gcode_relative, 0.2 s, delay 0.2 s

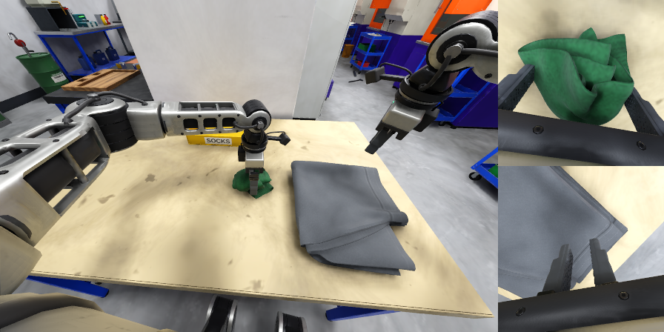R 496 -217 181, 18 2 -98, 85 -50 15, 23. L 472 73 29, 0 0 -100, -98 -19 0, 110. Base. Head 11 45. Camera 120 16 428, 70 14 -70, 20 -98 0

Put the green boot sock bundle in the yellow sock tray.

T2 G91 G1 X-0.1 Y0.0 Z-1.0
